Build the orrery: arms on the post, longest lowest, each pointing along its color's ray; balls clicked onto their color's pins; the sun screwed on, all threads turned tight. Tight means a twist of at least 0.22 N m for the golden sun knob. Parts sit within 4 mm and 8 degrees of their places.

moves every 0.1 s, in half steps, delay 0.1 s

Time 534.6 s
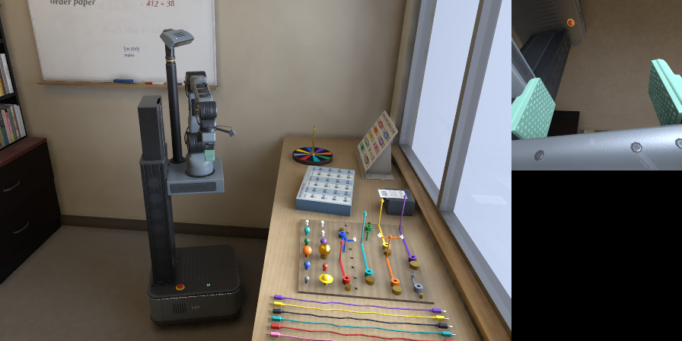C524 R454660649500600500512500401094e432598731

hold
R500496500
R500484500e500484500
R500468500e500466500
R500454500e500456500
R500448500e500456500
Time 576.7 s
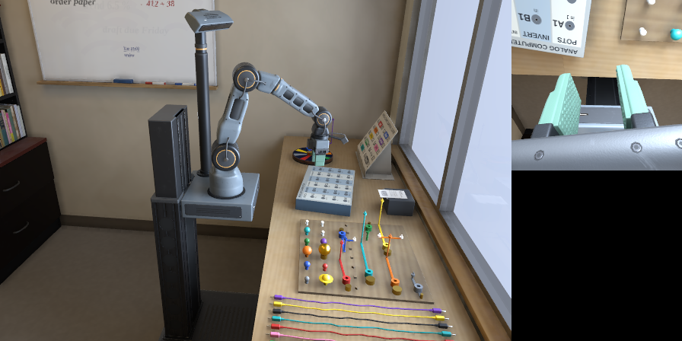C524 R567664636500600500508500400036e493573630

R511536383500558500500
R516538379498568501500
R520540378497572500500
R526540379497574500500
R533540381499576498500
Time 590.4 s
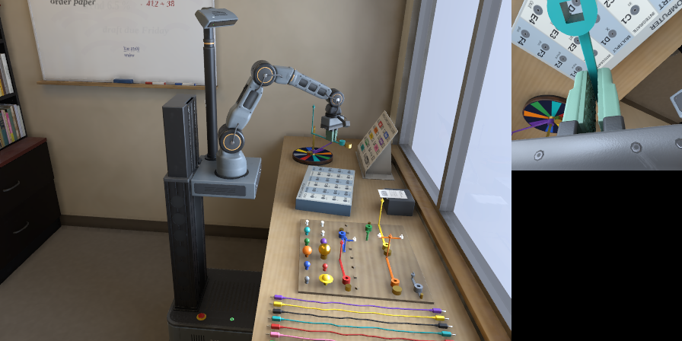C524 R590657692500600500419500441007e510579681

hold
R500498500
hold
hold
hold
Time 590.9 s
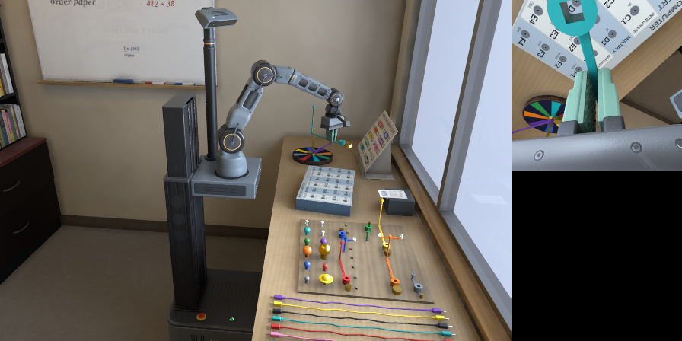C524 R589657692500600500419500441007e510579681

hold
R497502515500498500500 B500500500
R493504535500494500500
R489508559499482498500
R488510576499468498500
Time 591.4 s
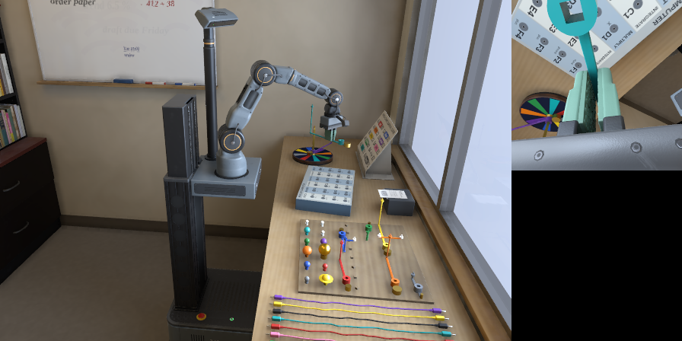C524 R589658697500600500421500438007e510579682

R487510587500448500500
R486510588500432500500
R486510583500426500500
R486510580500424500500
R486510580500422500500
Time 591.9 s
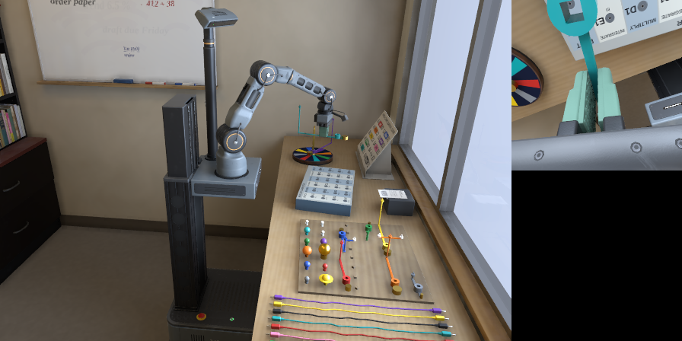C524 R585661720500600500467500406007e510580690

R488510578500424500500
R486510580500424500500
R486510580500424500500
R486510580500424500500
R488510578500424500500
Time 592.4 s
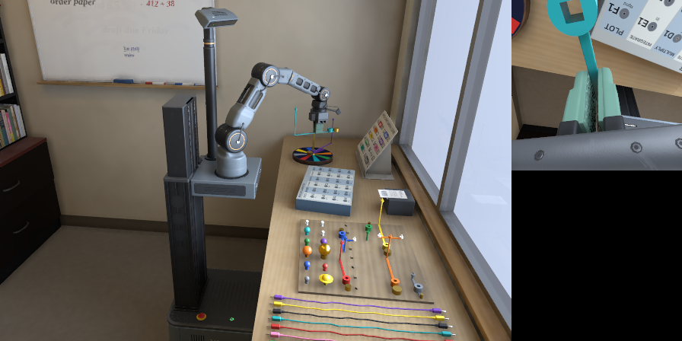C524 R581664741500600499537499407007e513584699

R488510578500422500500
R487508577502424499500
R485508578502424499500
R486510580500424500500
R487512584500424500500
